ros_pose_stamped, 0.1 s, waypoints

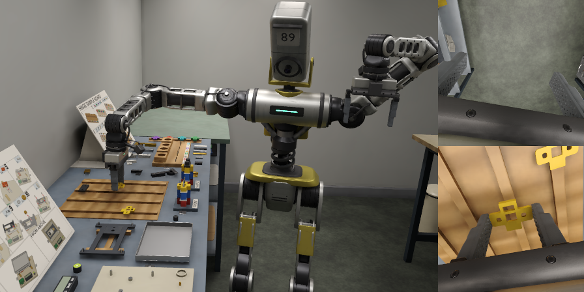R 349 -534 69, 1 -1 -100, 99 15 1, 54. L 326 238 351, 0 0 -100, 0 100 0, 110. Base. Camera 1494 40 595, -94 -19 -29, -21 98 4
right_pose: {position: {x: 0.3486, y: -0.5344, z: 0.0693}, orientation: {x: 0.652, y: 0.758, z: 0.000, w: 0.005}}
right_gripper: {position: 0.0538}
left_pose: {position: {x: 0.3260, y: 0.2379, z: 0.3513}, orientation: {x: 0.000, y: 1.000, z: 0.000, w: 0.000}}
left_gripper: {position: 0.1100}
base: {forward: 0.0000, left: 0.0000, turn_left: 0.000}

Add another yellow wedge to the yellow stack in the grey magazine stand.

right_pose: {position: {x: 0.3379, y: -0.4755, z: 0.1127}, orientation: {x: 0.656, y: 0.755, z: 0.002, w: 0.001}}
right_gripper: {position: 0.0440}
left_pose: {position: {x: 0.3259, y: 0.2380, z: 0.3513}, orientation: {x: 0.000, y: 1.000, z: 0.000, w: 0.000}}
base: {forward: 0.0006, left: 0.0001, turn_left: 0.000}
